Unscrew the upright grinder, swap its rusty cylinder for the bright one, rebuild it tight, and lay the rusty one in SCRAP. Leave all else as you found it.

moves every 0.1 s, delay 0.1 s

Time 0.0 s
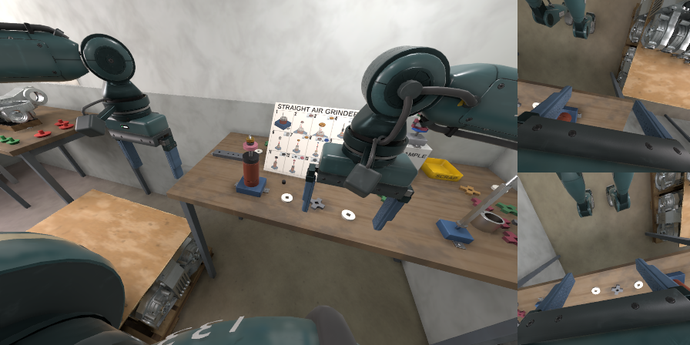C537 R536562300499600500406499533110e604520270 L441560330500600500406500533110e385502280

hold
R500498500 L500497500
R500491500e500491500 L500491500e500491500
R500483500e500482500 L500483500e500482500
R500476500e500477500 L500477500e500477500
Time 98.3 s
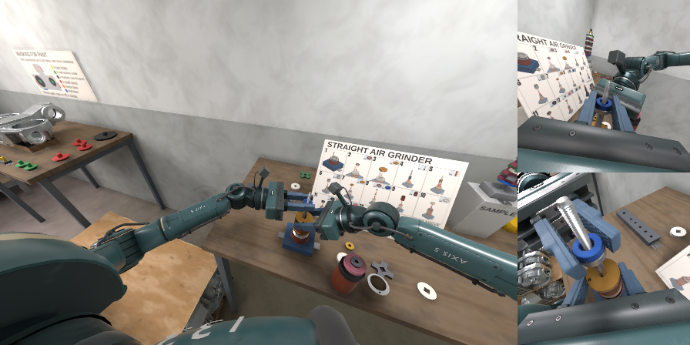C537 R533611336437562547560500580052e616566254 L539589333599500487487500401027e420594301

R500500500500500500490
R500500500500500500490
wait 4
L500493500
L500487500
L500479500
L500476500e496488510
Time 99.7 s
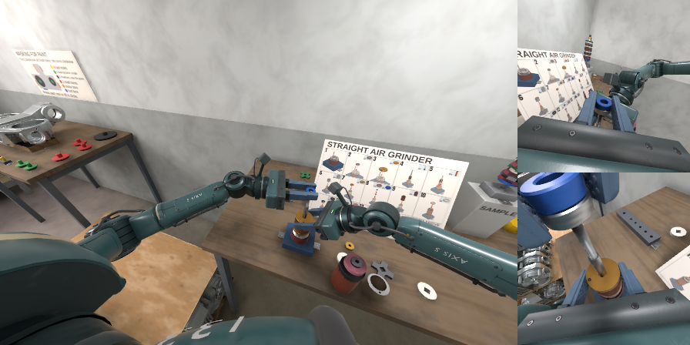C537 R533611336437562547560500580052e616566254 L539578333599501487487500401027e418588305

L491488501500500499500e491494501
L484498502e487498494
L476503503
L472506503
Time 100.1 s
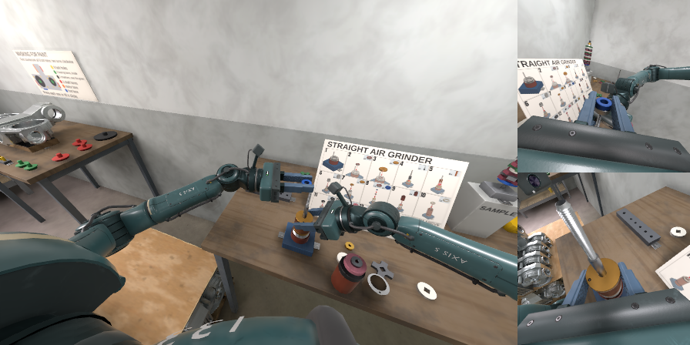C537 R533611336437562547560500580052e616566254 L534572333599499487487500401027e414585306

L472511503
L474516503
L477523503
L480528502
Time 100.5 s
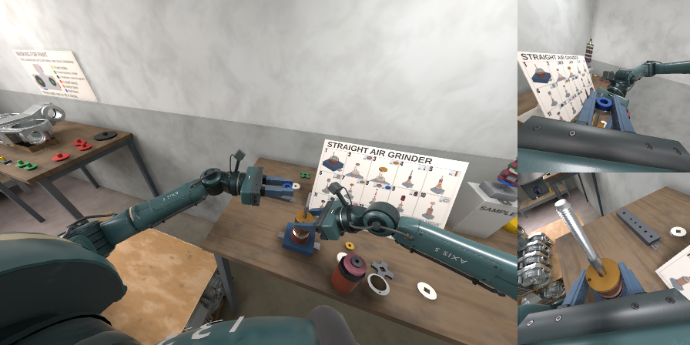C537 R533611336437562547560500580052e616566254 L522578335599499487487500401027e406586300

L481533502
L481535502
L483531502
L486526501
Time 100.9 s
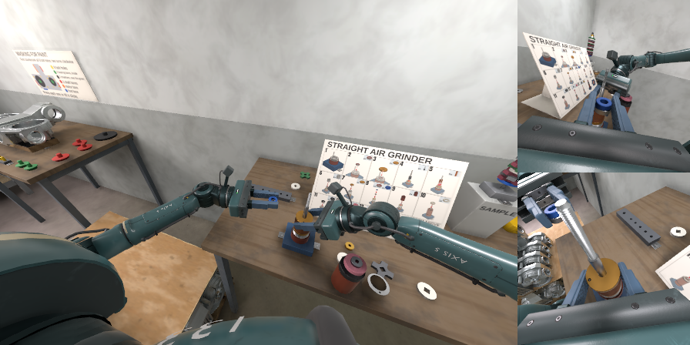C537 R533611336437562547560500580052e616566254 L513592336599499487487500401027e403590293

L490520501
L493514501
L496507501
hold
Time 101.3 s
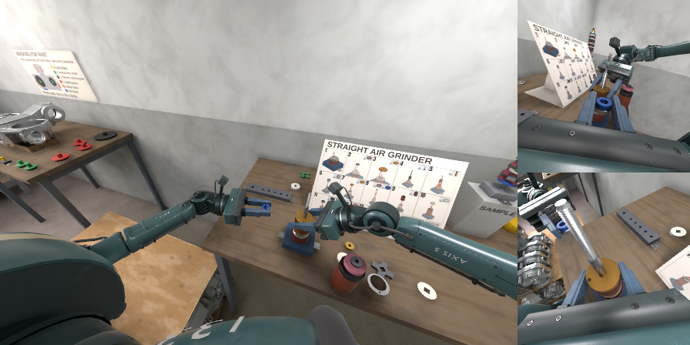C537 R533611336437562547560500580052e616566254 L509600336599499487487500401027e403592289

L500500500
hold
R500499500
R500496500
R500492500
R500487500
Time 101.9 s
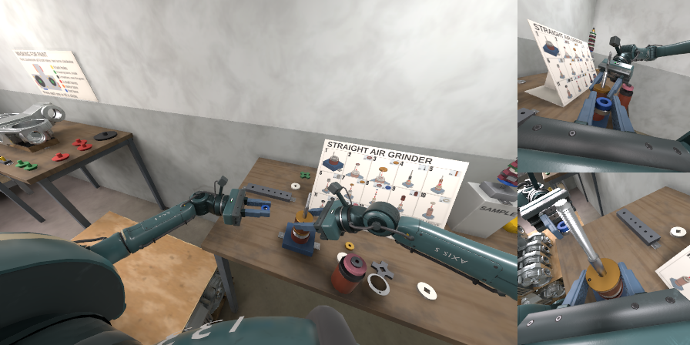C537 R533611336437562547560500580052e616566254 L509600336599499487487500401027e403592289

R500481500
R501478500
R501474500
R501473500
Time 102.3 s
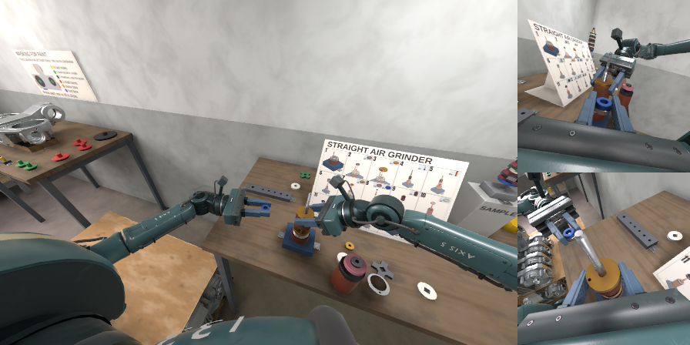C537 R533605336437562547560500580052e617564254 L509600336599499487487500401027e403592289

R501474499
R501473499
R501471499
R501473499
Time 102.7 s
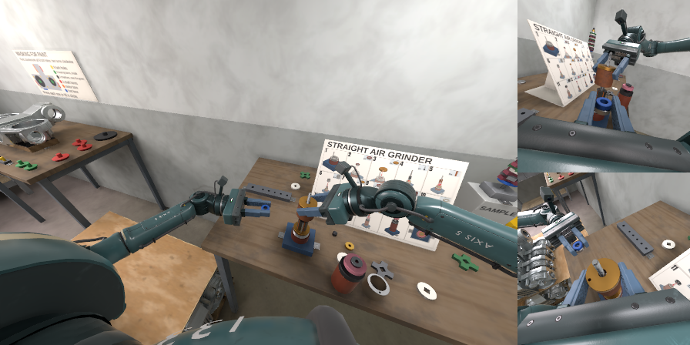C537 R533593336437562547560500580052e618560254 L509600336599499487487500401027e403592289

R501472500
R500466500e502483503
R500460499e501481504
R501459499e501481503
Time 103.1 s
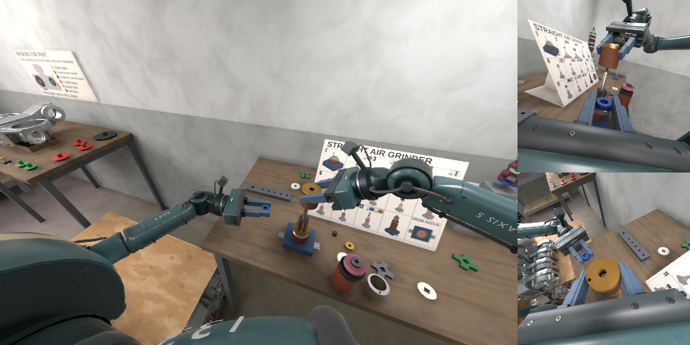C537 R533580336437562547560500580052e619554255 L509600336599499487487500401027e403592289

R505463499e502482501
R517482496e508492489
R531500493e512503479
R541514490e516509469
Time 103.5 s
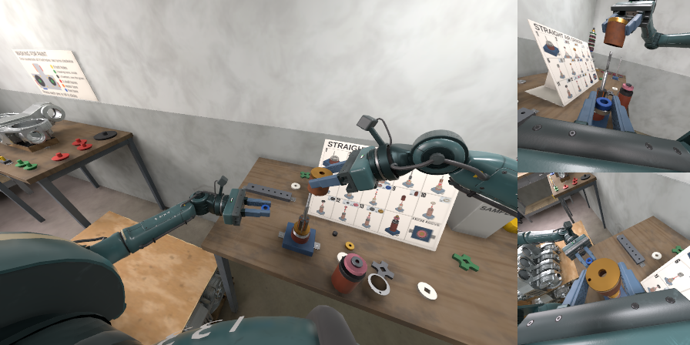C537 R539569335437562547560500580052e621547254 L509600336599499487487500401027e403593289

R546521489e515511466
R546524490e513510466
R545529490e510510468
R543532490e507511471
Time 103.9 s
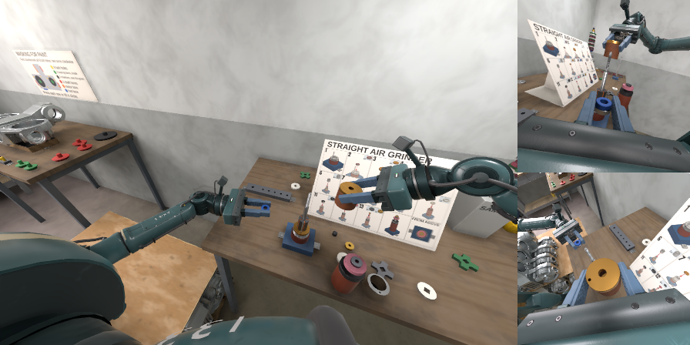C537 R558578330437562547560500580052e627551240 L509600336599499487487500401027e403592289

R542533490e505510474
R541535490e504508477
R540534491
R540535491
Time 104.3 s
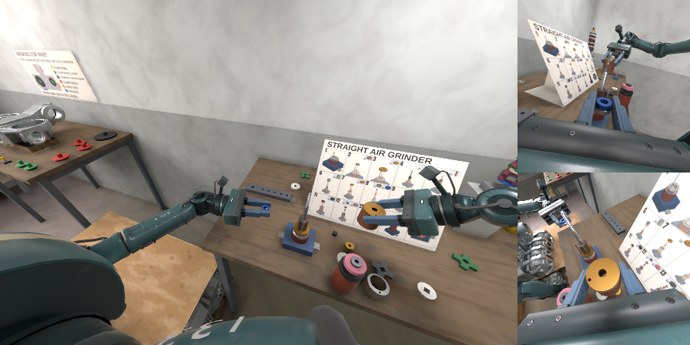C537 R576593326437562547560500580052e629556228 L509600336599499487487500401027e403592289

R540534490
R541535490
R541535491
R540535491
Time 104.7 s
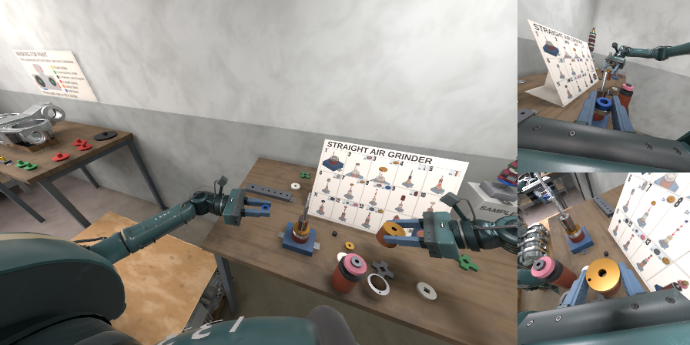C537 R594609321437562547560500580052e629560222 L509600336599499487487500401027e403592289

R537535491
R527534493
R516532496
R507524499501500500500
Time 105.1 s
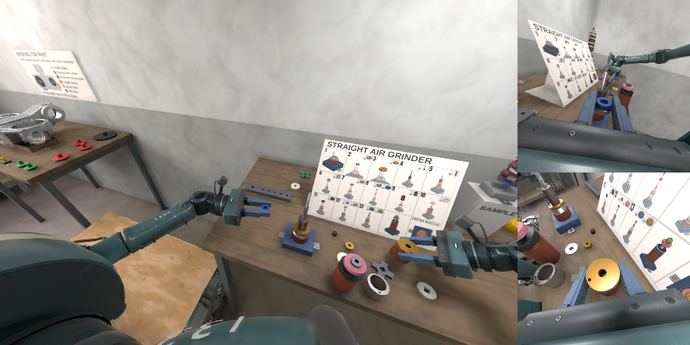C537 R608625318437562547560500580052e628565222 L509600336599499487487500401027e403592289

R502514500
R499504500500500500500
R499500499
hold
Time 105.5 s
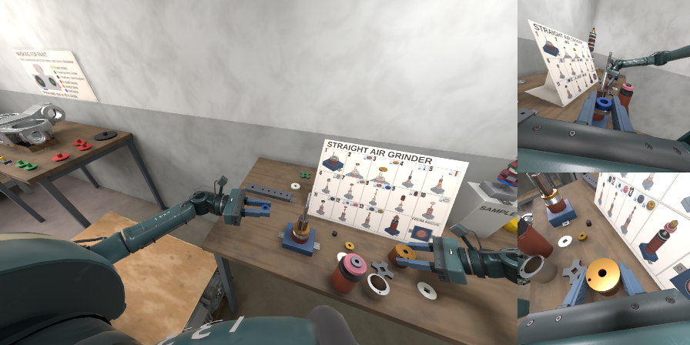C537 R609630318437562547560500580052e626569224 L509600336599499487487500401027e403592289

hold
hold
R499502500500500500510
hold
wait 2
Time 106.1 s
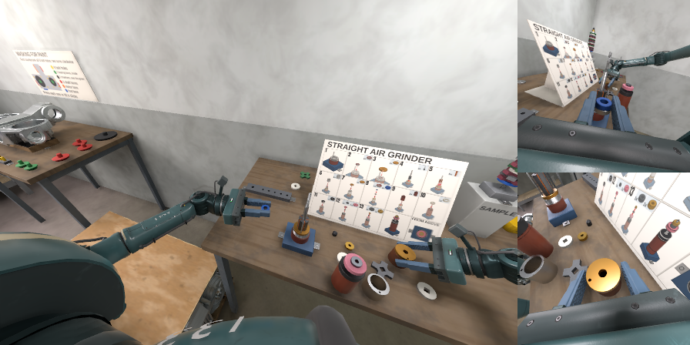C537 R609631318437562547560500580062e626569224 L509600336599499487487500401027e403592289

R500498500
R501492500
R501488501
R500487501
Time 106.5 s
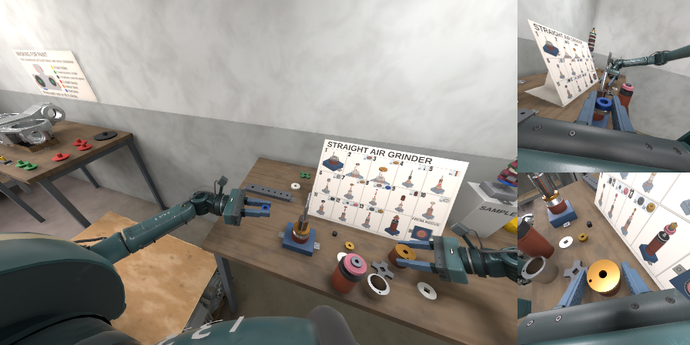C537 R609628318437562547560500580062e626569224 L509600336599499487487500401027e403592289

R500491500
hold
R500499500
R500499500500500500460
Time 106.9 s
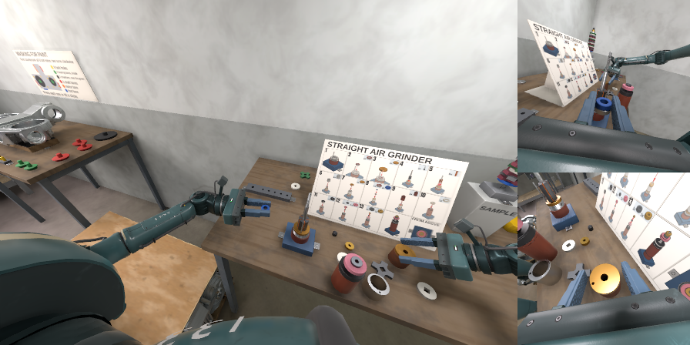C537 R609625318437562547560500580062e627567223 L509600336599499487487500401027e403592289

R500500500500500500460
R500500500500500500460
R500500500500500500460
R500500500500500500490
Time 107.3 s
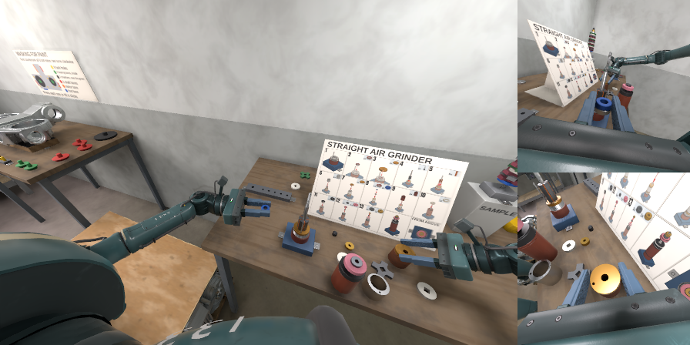C537 R609625318437562547560500580051e627567223 L509600336599499487487500401027e403592289

R500500500500500500490
R500500500500500500490
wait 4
R500492499
R498485496
R491486488
R483492478
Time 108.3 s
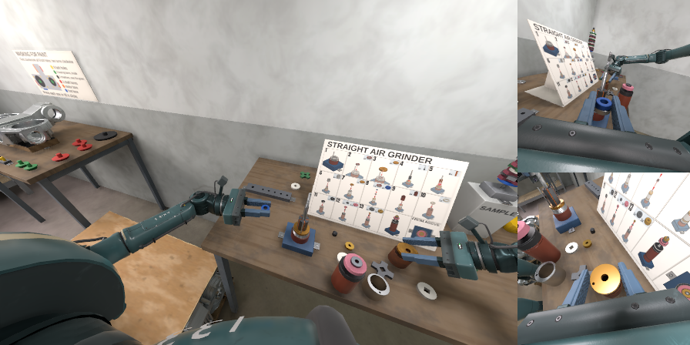C537 R608621317437562547560500580051e628565222 L509600336599499487487500401027e403592289

R476497468
R473498463500499500500
R471499461
R471499462500499501500
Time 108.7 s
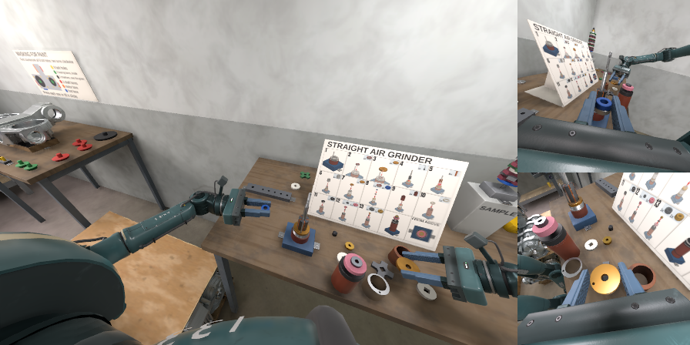C537 R598620303437562547560500580051e630559209 L509600336599499487487500401027e403592289

R475500467
R482500475
R490499487
hold
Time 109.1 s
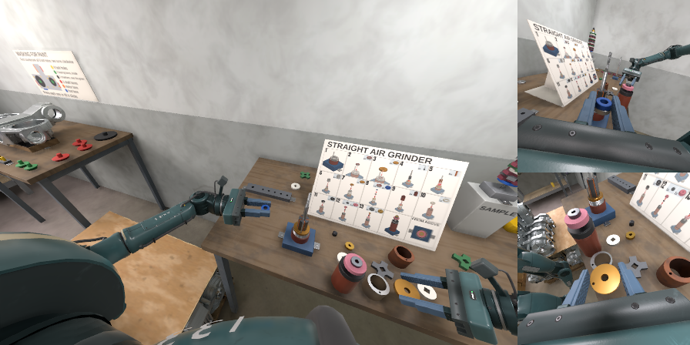C537 R588620290437562547560500580051e630552199 L509600336599499487487500401027e403592289

R500500500
hold
hold
R491502507
R481504514500502500500
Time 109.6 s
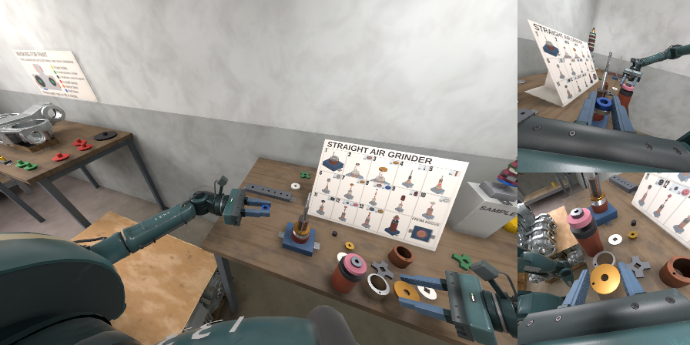C537 R588620290437562547559500580051e630552199 L509600336599499487487500401027e403592289

R477505517e500512517
R480506514500502500500
R488507509
R495508503500501500500
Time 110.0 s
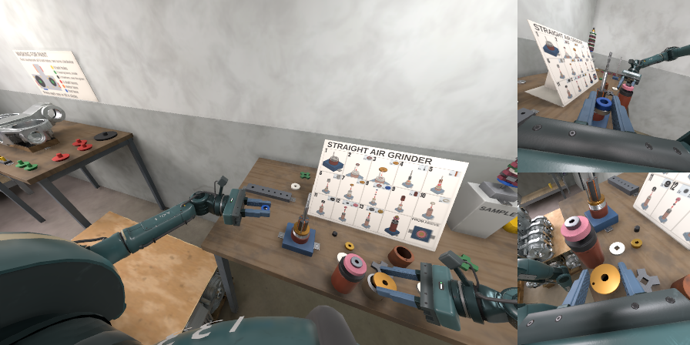C537 R579623297438562548561500579051e630557204 L509600336599499487487500401027e403592289

R499506501
R500505500
hold
hold
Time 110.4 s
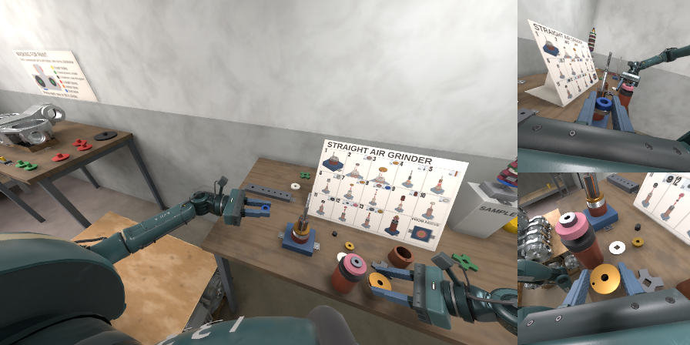C537 R578626298438561549562500579051e630559206 L509600336599499487487500401027e403592289

R500501500500500499510
hold
R500501500500500500500
hold
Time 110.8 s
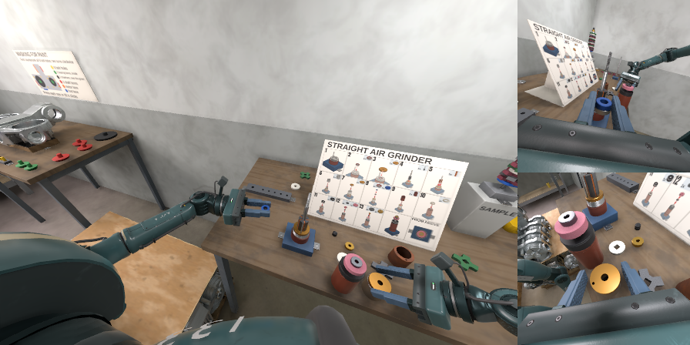C537 R578626298438562549562500579061e630559206 L509600336599499487487500401027e403592289

hold
R500504500
R499509500
R499512500
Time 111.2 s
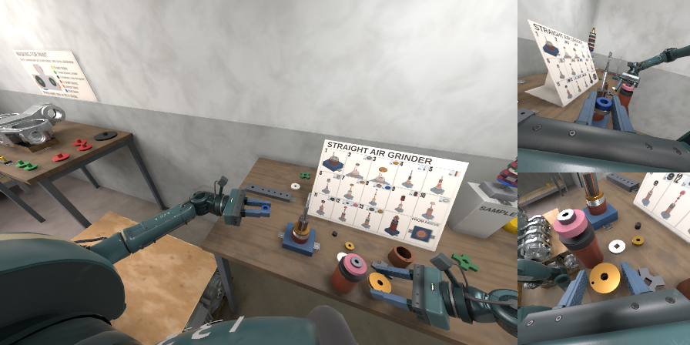C537 R578627297438562549562500579061e630559206 L509600336599499487487500401027e403592289

R500511501
R500507500
hold
R500500500
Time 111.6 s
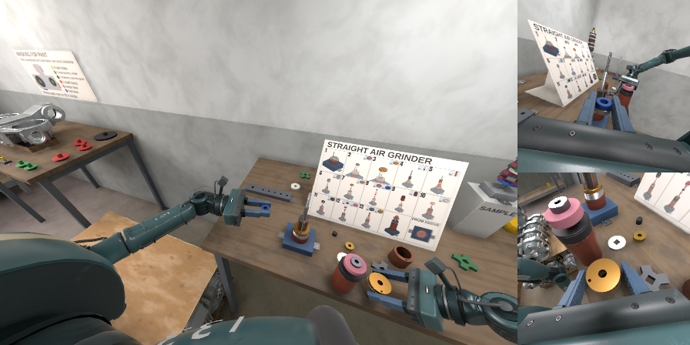C537 R578631298438562549562500579061e629562207 L509600336599499487487500401027e403592289

R500500500500500500460
R500500500500500500460
R500500500500500500460
R500500500500500500460
R500500500500500500490
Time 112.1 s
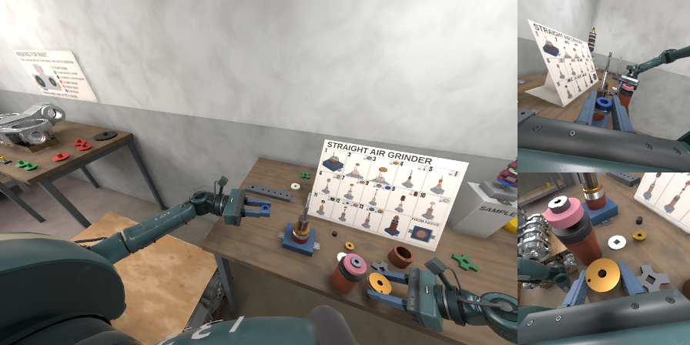C537 R578631298438562549562500579052e629562207 L509600336599499487487500401027e403592289

R500500500500500500490
R500500500500500500490
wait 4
R500489500
R500476500
R500461501
R500452500
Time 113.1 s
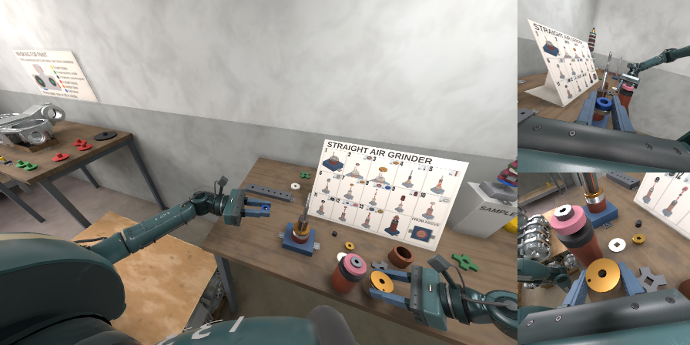C537 R578626297438562549562500578052e630559206 L509600336599499487487500401027e403592289

R501447500
R500446500
R499447501
R498447502
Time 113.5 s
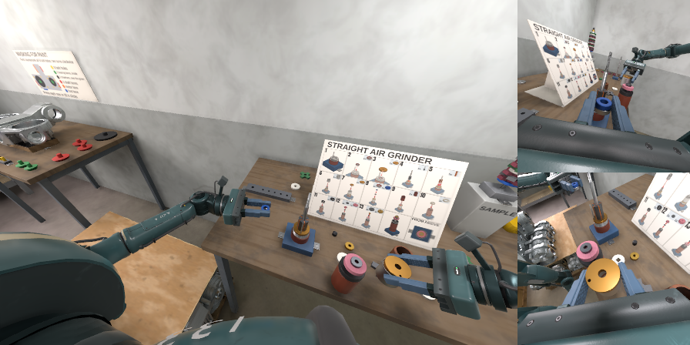C537 R578605297438562549562500578052e631550201 L509600336599499487487500401027e403592289

R492449507500499500500
R485452513
R475462522
R468472528e502510542
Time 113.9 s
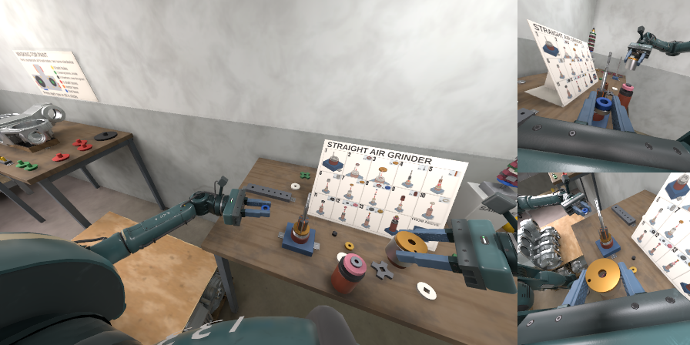C537 R574583301438562548561500579052e631547203 L509600336599499487487500401027e403592289

R463481531
R461486533
R460490533
R460490534
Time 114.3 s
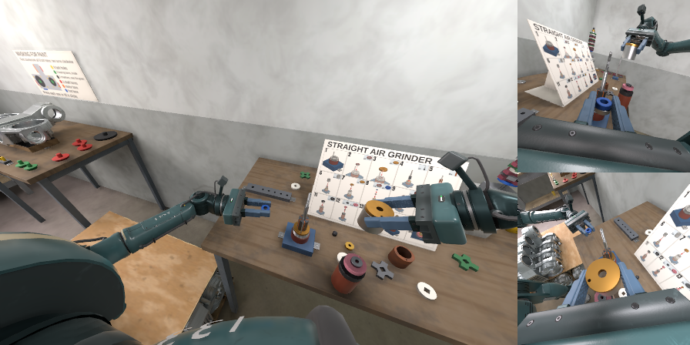C537 R559574314438562548561500579052e631552224 L509600336599499487487500401027e403592289

R460490534
R461490533
R464492530
R470496525e481497534
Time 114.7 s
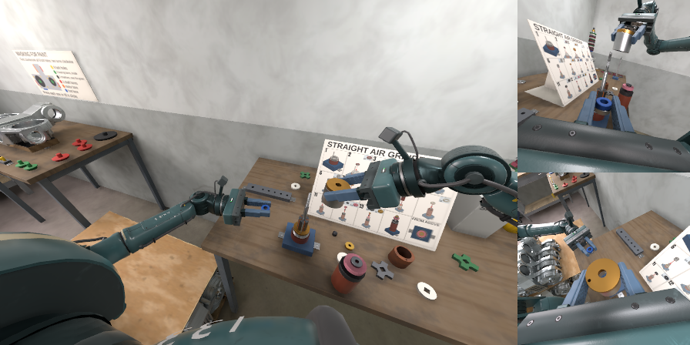C537 R542570329438562548561501579052e623554247 L509600336599499487487500401027e403592289

R482505515e488500519
R494514506e496506504
R500520501
R501522500
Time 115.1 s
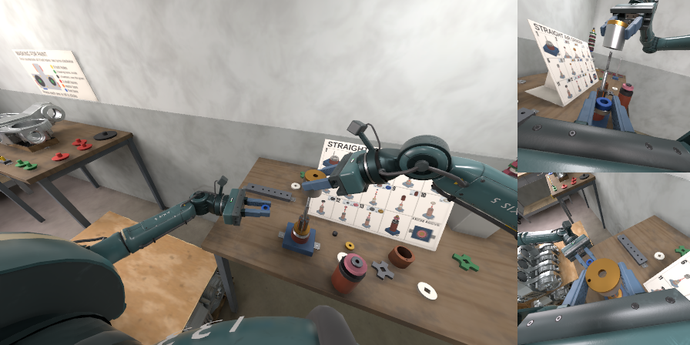C537 R533572336438562548561500579052e618554257 L509600336599499487487500401027e403592289

R501519500
R501515499
R500508499
hold
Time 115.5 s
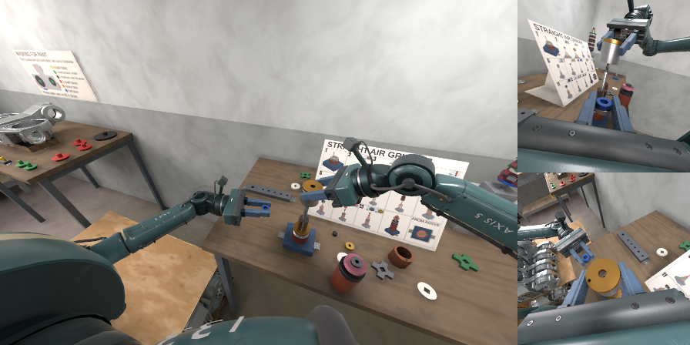C537 R533581336438562548561500579052e618559255 L509600336599499487487500401027e403592289

hold
hold
hold
R500502500500501500500
R500506500
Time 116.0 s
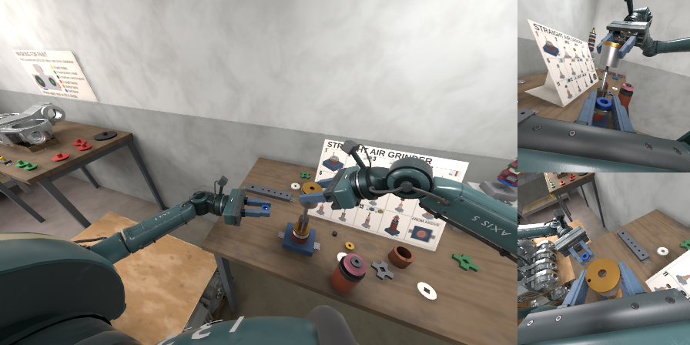C537 R533581336438562548561500579052e618559255 L509600336599499487487500401027e403592289

R500510499501501500500
R500511500
R500515500
R500519500
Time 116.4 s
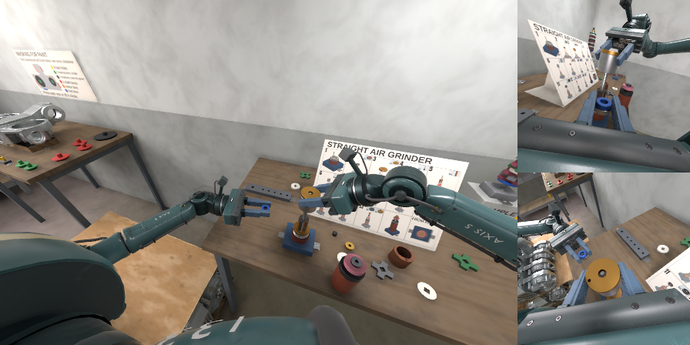C537 R533586336439561549562500578052e617561255 L509600336599499487487500401027e403592289

R500522499
R500520499
R500511499
hold
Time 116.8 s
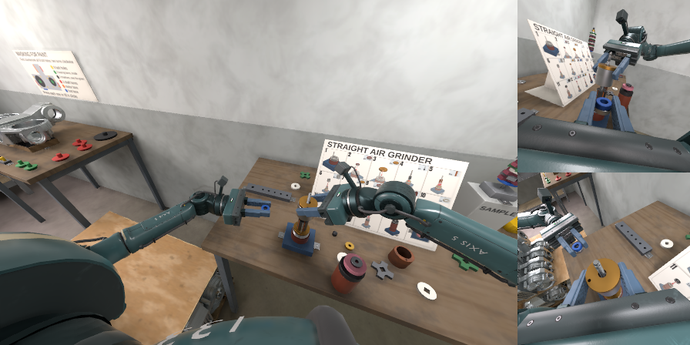C537 R533596336438562549562500578052e617565253 L509600336599499487487500401027e403592289

hold
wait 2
R500501500
R499503500
R499505499
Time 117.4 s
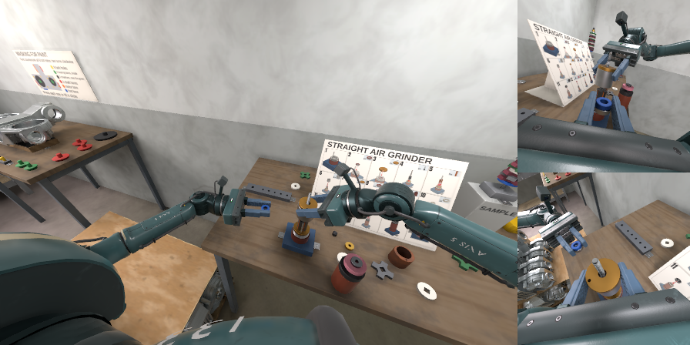C537 R533596336439562549562500578052e617566253 L509600336599499487487500401027e403592289

R500505499
R501506500
R500506499
R500506499
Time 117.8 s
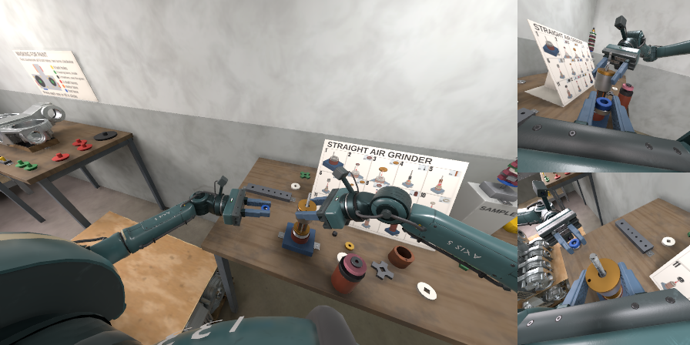C537 R533599336439562549562500578052e616567253 L509600336599499487487500401027e403592289

R500507499
hold
hold
R500498500
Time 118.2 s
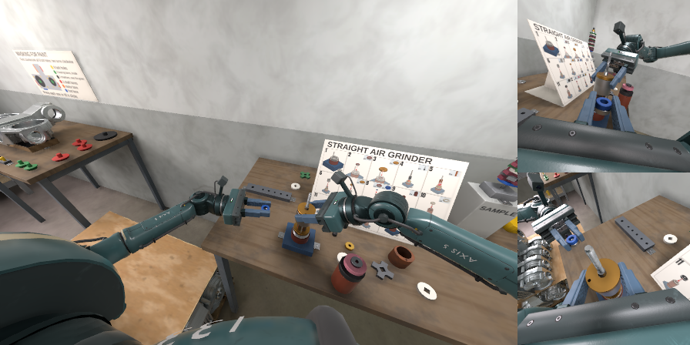C537 R533602336439562549562500578052e616568252 L509600336599499487487500401027e403592289

hold
R500500500
R500506500
R500514500
R500518500
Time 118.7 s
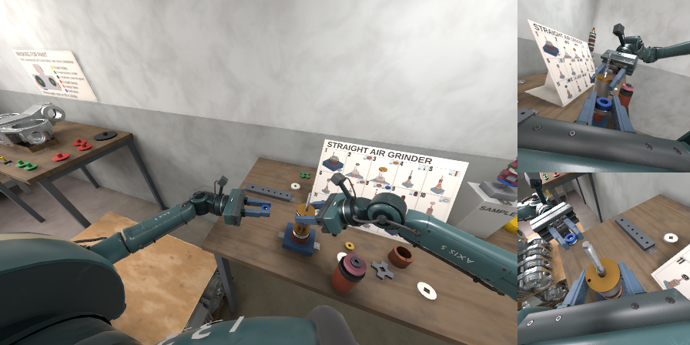C537 R533604336439562549562500578052e616569252 L509600336599499487487500401027e403592289

R500517500e498505499
R500513500e499503500
R500509500e499502500
R500504500
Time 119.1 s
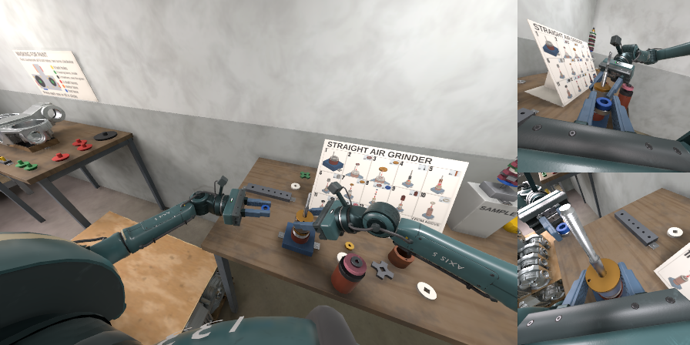C537 R533611336439562549562500578052e615571252 L509600336599499487487500401027e403592289

hold
hold
R499501500499500500514
hold
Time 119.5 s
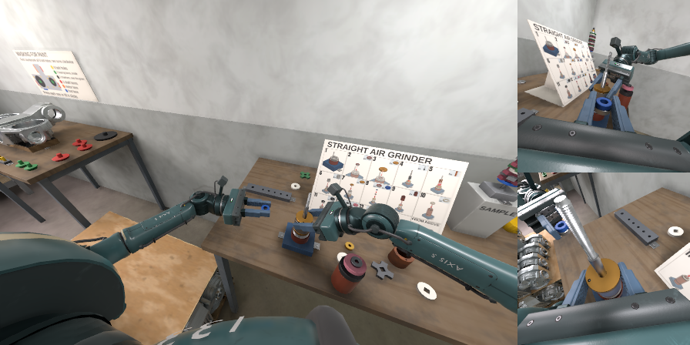C537 R533611336438561549562500578052e615572252 L509600336599499487487500401027e403592289

hold
hold
R502499499
R507494494
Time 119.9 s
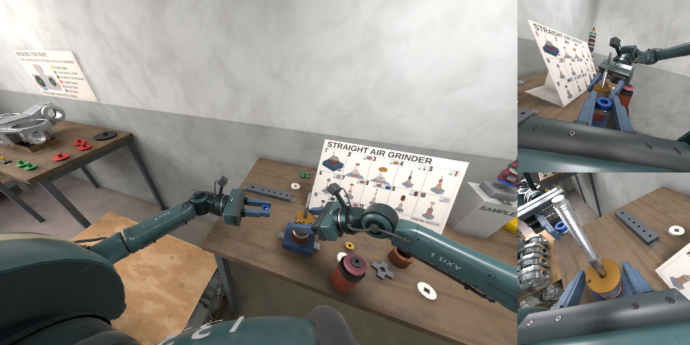C537 R533611336438562549562500578066e615572252 L509600336599499487487500401027e403592289

R514487488500500499500
R522483481497500496500
R526483475494500492509 L501498500
R523489475491500488500 L504493500
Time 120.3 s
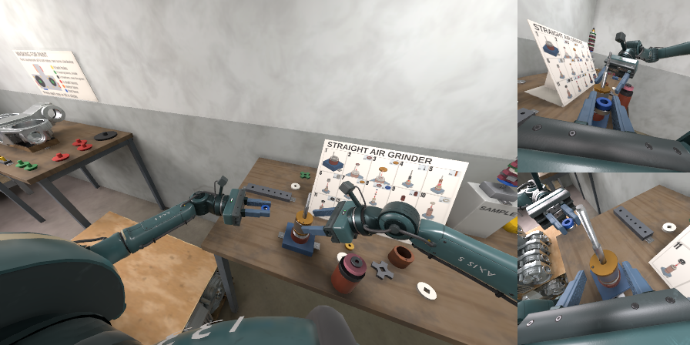C537 R540606330441566547562500578066e619568247 L509600336599499487487500401027e403592289

R518495477489500486500 L507487499
R515500480488500486500 L512479498
R514501481489500486500 L516474498
R514500481489500485500 L520467498
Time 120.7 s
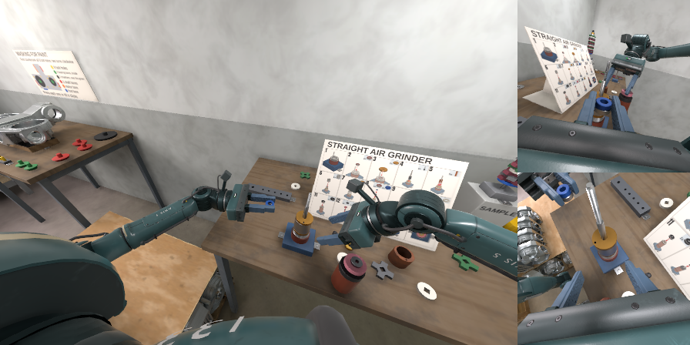C537 R548604320456582535563500578075e623560245 L513593336599499487487500401027e403591291

R514500481488500485500 L523463497
R514500481488500486500 L525465497
R514500481489500486500 L527473497
R514500480489500486500 L530481496
